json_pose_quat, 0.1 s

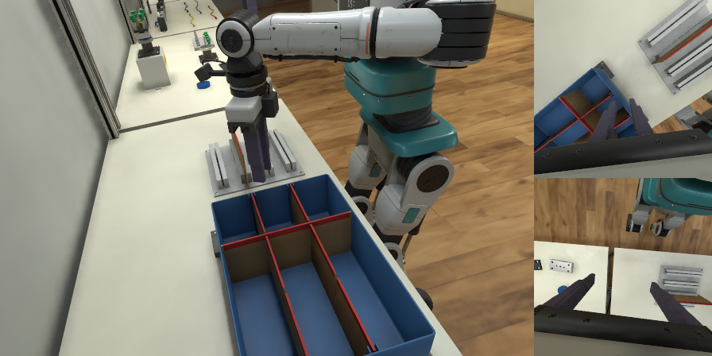R 384 -215 289, 0 0 -100, 0 100 0, 128. L 470 367 151, 0 1 -100, -43 -90 -1, 32. Base. Camera 516 947 559, -7 -80 -59, -98 18 -12
{"right": {"position": [0.384, -0.215, 0.289], "rotation": [0.000, 0.001, 1.000, 0.000], "gripper": 0.128}, "left": {"position": [0.470, 0.367, 0.151], "rotation": [0.005, -0.975, 0.220, 0.000], "gripper": 0.032}, "base": [0.000, 0.000, 0.000]}

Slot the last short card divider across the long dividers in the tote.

{"left": {"position": [0.475, 0.332, 0.149], "rotation": [0.000, -0.954, 0.298, -0.001]}}
